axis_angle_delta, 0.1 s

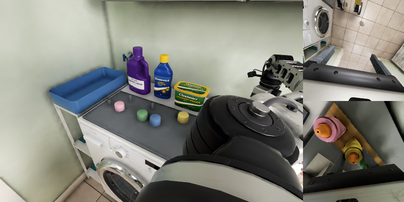R -99 -743 117, 0 0 -100, -54 -84 0, 54. L 379 140 451, 0 0 -100, 0 100 0, 110. Base. Head -63 34. Camera 80 -79 513, 37 -74 -56, -89 -45 0

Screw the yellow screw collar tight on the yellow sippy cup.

right rotation: 0.00 0.00 -1.00 21.5; gripper: 4.0
left position: 0.0 0.0 0.0
